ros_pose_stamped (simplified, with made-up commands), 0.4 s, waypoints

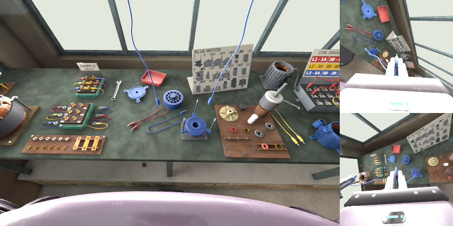R 491 -137 577, 40 38 -83, -5 -90 -44, 9. L 490 125 570, 46 -43 -78, 65 -44 62, 9. Base. Head 2 55. Camera 127 2 589, 58 2 -82, 4 -100 0
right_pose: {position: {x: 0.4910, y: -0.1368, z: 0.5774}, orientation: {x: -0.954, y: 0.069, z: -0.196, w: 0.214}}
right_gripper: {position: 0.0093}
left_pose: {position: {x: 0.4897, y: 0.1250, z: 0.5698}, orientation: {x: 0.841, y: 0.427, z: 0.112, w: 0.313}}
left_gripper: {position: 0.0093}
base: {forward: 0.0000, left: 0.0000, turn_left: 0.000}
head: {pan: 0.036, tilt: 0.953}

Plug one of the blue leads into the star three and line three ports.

right_pose: {position: {x: 0.4910, y: -0.1364, z: 0.5778}, orientation: {x: -0.954, y: 0.069, z: -0.196, w: 0.214}}
right_gripper: {position: 0.0000}
left_pose: {position: {x: 0.4882, y: 0.1237, z: 0.5800}, orientation: {x: 0.838, y: 0.430, z: 0.117, w: 0.313}}
left_gripper: {position: 0.0000}
head: {pan: 0.037, tilt: 0.953}
